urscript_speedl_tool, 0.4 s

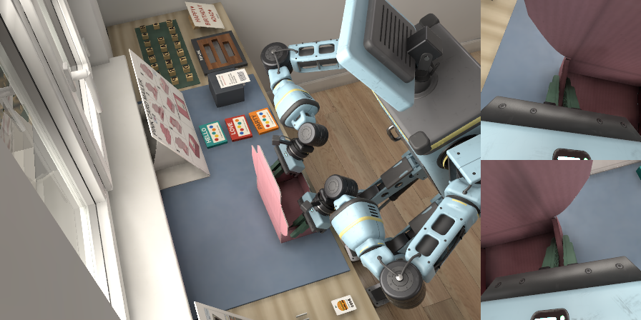R 43 1267 926, -62 76 -17, -29 -2 96, 10. L 106 1274 726, -61 77 -19, -31 -1 95, 9. Base. Camera 1326, -3 79 62, 100 4 0

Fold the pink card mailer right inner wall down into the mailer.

speedl(in_tool([-0.033, -0.001, 0.038, 0.13, 0.01, 0.01]), a=5) # right
rq_move(239) # right
speedl(in_tool([0.000, 0.000, 0.000, 0.00, 0.00, 0.00]), a=5) # left
rq_move(255) # left
set_base([0.000, 0.000, 0.000])
